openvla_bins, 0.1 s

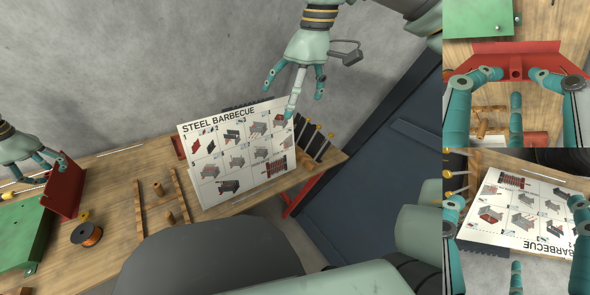R 186 -135 412, 0 70 72, -99 12 -12, 142, tips 0 -82 147, 71 41 147, -71 41 147. L -539 74 481, 0 69 72, -79 -44 42, 40, tips 0 28 147, 25 -14 146, -24 -14 147. Base. Camera 1351, 0 -69 -72

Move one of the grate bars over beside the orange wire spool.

128 128 128 128 128 128 255 128 128 128 128 128 128 128 128 128 128 125 126 128 128 128 73 128 128 128 128 128 128 128 128 128 128 128 128
